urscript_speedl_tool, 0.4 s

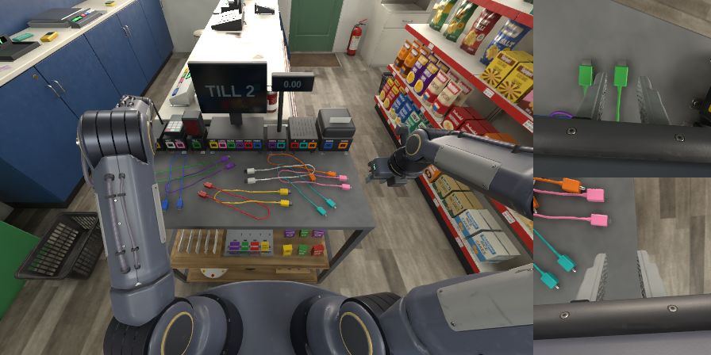R 330 495 382, 0 94 34, 100 0 0, 31. L -446 555 506, -33 94 -8, -24 0 97, 32. Base. Head 0 52. Camera 1505, 0 79 62, 100 0 0

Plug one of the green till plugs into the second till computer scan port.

speedl(in_tool([0.000, 0.000, 0.000, 0.00, 0.00, 0.00]), a=5) # right
rq_move(183) # right
speedl(in_tool([-0.032, -0.002, 0.091, -0.01, 0.01, 0.00]), a=5) # left
rq_move(190) # left
set_base([0.000, 0.000, 0.000])
set_head([0.00, 0.00])
